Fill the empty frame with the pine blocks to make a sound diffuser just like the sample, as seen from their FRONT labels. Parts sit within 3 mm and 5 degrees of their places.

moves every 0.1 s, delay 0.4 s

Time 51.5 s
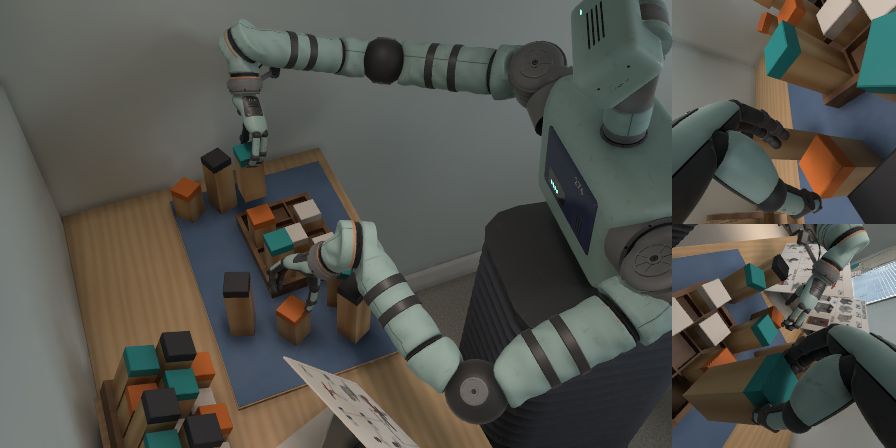C550 R462731489473596487542500409039t513512605i518563605m504564605e529708533 L486758425480594473580500440058t512496604i518425605m504425606e557730365

hold
hold
R503498499
hold
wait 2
R501503499500499500500 L501501500
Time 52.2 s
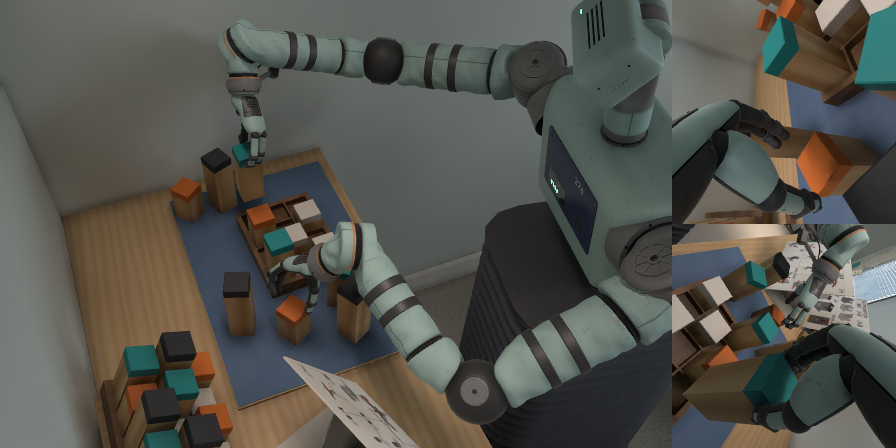C550 R462731489473595488542500409039t513512605i518563605m504564605e529708533 L486759425480594473580500440058t512496604i518425605m504425606e557730365

R501510498 L501504500
R501520498 L501509500
R501528499 L501513500500499500500
R502531500 L501514500
R502528499 L502512499
R502519499500500500500 L502508499
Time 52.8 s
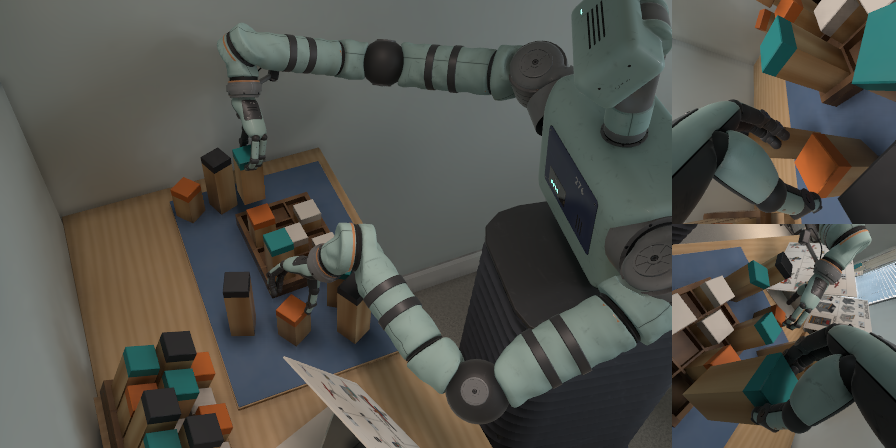C550 R462735489473595488543500410039t513512605i518563605m504564605e529711533 L486760425480594473580500440058t512496604i518425605m504425606e558731366

R502511499 L501505499
R502504499 L501502499
hold
hold
hold
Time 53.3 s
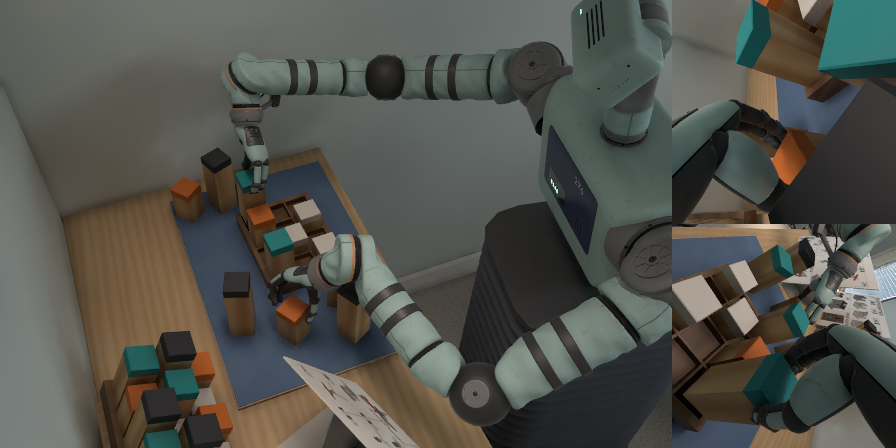C550 R462749489473596487543500410039t513512605i518563605m504564605e531717532 L486767425480594473581500441058t512496604i518425605m504425606e559734366

hold
Lt500497500i500502500m500503500
R502499500501500500500 Lt500491500i500508500m500508500
R502501500501500499500 Lt500487500i500511500m500512500
R501502500 Lt500488500i500511500m500512499
R501502499 Lt500493500i500508500m499505499
R502502499 Lt501491499i500504499m500502499
R502502499 Lt502480496i500510498m500504498
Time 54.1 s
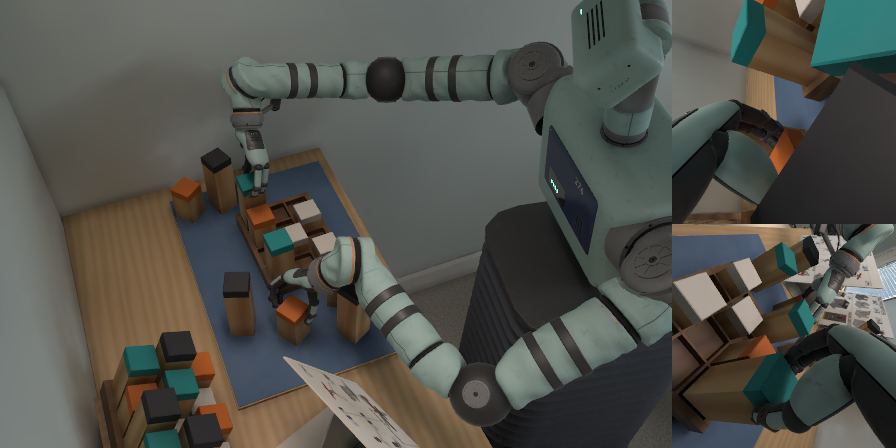C550 R462751489474596488543501410039t513512605i518563605m504564605e531718531 L486768425480594473581500441049t513492604i518430606m504430606e559734366

R502502499 Lt503471492i500515496m500508497
R502502499 Lt502473493
R502502499 Lt502472492i499520495m500513497
R502501500
R502500500
